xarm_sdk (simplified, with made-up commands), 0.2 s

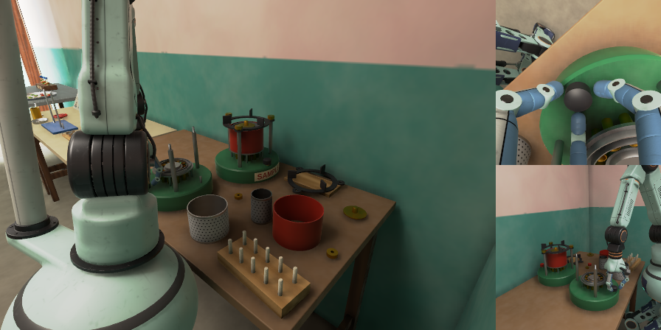R 212 239 85, 0 0 -100, 99 10 0, 39, tips 0 -27 147, 24 14 147, -24 14 147. Base. Camera -312 -427 506, 79 43 -43, 47 -88 -2
arm.set_servo_cartesian([211.5, 239.2, 85.5, -179.9, 0.2, 96.0])
arm.set_gripper_position(233)
arm.move_thumb(0.0, -27.1, 146.6)
arm.move_index(24.1, 13.7, 146.9)
arm.move_middle(-23.9, 13.8, 146.6)
base.move(0.0, 0.0, 0.0)

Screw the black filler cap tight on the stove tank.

arm.set_servo_cartesian([211.6, 239.3, 85.5, -179.9, 0.2, 96.0])
arm.set_gripper_position(175)
arm.move_thumb(0.0, -22.1, 146.6)
arm.move_index(19.1, 10.7, 146.9)
arm.move_middle(-19.9, 10.8, 146.6)
base.move(0.1, 0.0, 0.0)
